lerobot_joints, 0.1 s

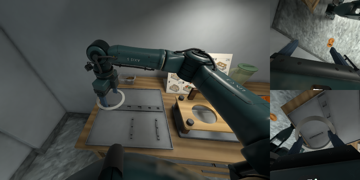R joints 90 6 -83 85 -90 97 15, 437 44 207, 0 -1 -100, 90 -44 1, 85. L joints 108 105 -79 132 106 -113 131, 238 411 277, 1 0 -100, -98 -18 -1, 110. Torso joints 400. Base. Head -10 42. Camera 112 -14 534, 73 -12 -67, -17 -99 0
{"right_j1.pos": 90.5, "right_j2.pos": 6.3, "right_j3.pos": -83.3, "right_j4.pos": 85.3, "right_j5.pos": -90.3, "right_j6.pos": 97.1, "right_j7.pos": 15.2, "right_grip.pos": 77, "left_j1.pos": 107.5, "left_j2.pos": 104.6, "left_j3.pos": -79.1, "left_j4.pos": 132.4, "left_j5.pos": 106.0, "left_j6.pos": -113.0, "left_j7.pos": 130.7, "left_grip.pos": 100, "t1.pos": 399.8, "forward.pos": 0.0, "left.pos": 0.0, "turn_left.pos": 0.0, "pan.pos": -9.5, "tilt.pos": 42.0}

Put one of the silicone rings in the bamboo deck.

{"right_j1.pos": 90.4, "right_j2.pos": 6.3, "right_j3.pos": -83.3, "right_j4.pos": 85.3, "right_j5.pos": -90.3, "right_j6.pos": 97.1, "right_j7.pos": 15.2, "right_grip.pos": 89, "left_j1.pos": 107.5, "left_j2.pos": 104.6, "left_j3.pos": -79.1, "left_j4.pos": 132.3, "left_j5.pos": 106.0, "left_j6.pos": -113.0, "left_j7.pos": 130.8, "left_grip.pos": 100, "t1.pos": 399.8, "forward.pos": -2.0, "left.pos": -7.1, "turn_left.pos": 0.0, "pan.pos": -9.6, "tilt.pos": 42.0}
